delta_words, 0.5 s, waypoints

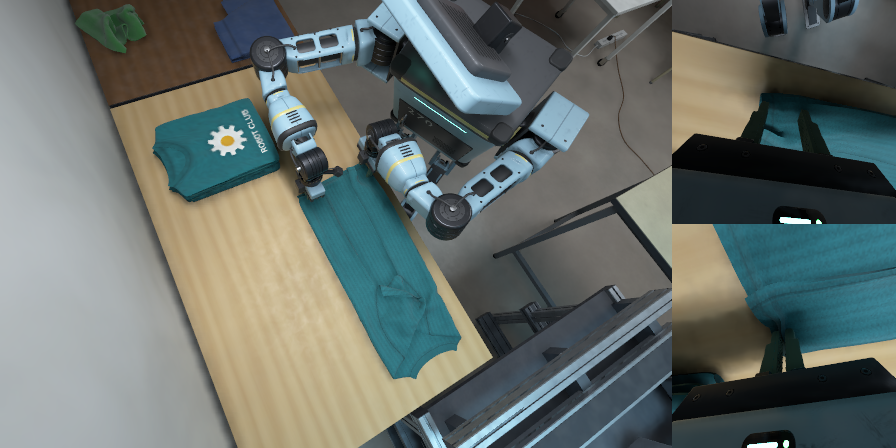R 29 981 443, 0 100 0, 46 0 -89, 6. L 222 972 550, -1 100 1, 46 1 -89, 42. Base. Camera 1005, 11 94 33, 99 -12 0

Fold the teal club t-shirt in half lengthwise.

R right 0 tipaway 0 open 1 L right 1 down 12 tipaway 0 B500499500
